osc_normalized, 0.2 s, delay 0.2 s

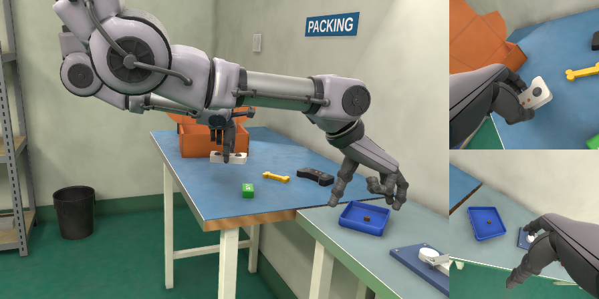R 622 -29 104, 0 0 -100, 100 0 0, 96, tips 15 -12 123, 26 105 124, 5 106 125, -11 40 66, -27 37 60. L 400 369 67, 0 0 -100, -19 -98 0, 35, tips 15 -20 124, 23 -70 125, 5 -71 125, -12 -41 58, -27 -38 52. Base. Camera 303 -623 377, 8 96 -28, 100 -8 4

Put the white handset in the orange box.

[0.000, 0.000, 0.000, 0.000, 0.000, 0.000, -1.00, 0.000, 0.000, 0.000, 0.000, 0.000, 0.000, 0.000, 0.000, 0.000, 0.000, 0.000, 0.000, 0.000, 0.000, 0.000, 0.001, 0.124, 0.134, -0.028, 0.016, -0.119, 0.58, 0.000, 0.000, 0.000, 0.000, 0.000, 0.000, 0.000, 0.000, 0.000, 0.000, 0.000, 0.000, -0.002, -0.008, -0.007, 0.000, 0.000, 0.000]
